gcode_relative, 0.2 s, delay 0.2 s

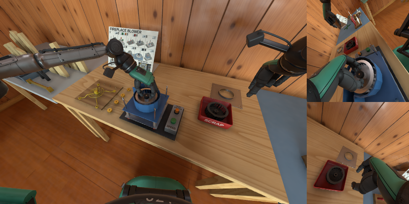R 441 -324 229, 0 0 -100, 82 -57 0, 20, tips 15 23 125, 15 71 126, 6 43 74, -10 40 66, -21 39 60. L 481 66 139, 1 -1 -100, 10 100 0, 28, tips 15 -26 124, 24 -69 125, 6 -68 125, -10 -40 66, -21 -39 60. Base. Head 4 41. Camera 143 6 480, 65 5 -75, 7 -100 -1

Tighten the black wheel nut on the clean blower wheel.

T1 G91 G1 X0.0 Y0.0 Z0.0 A0.0 B0.0 C0.0 S19.5
T2 G91 G1 X0.0 Y0.0 Z0.0 A0.0 B0.0 C0.0 S16.2
T2 M100 (thumb) -0.1 -2.0 0.3
T2 M100 (index) 0.0 2.4 0.5
T2 M100 (middle) 0.0 2.0 0.0
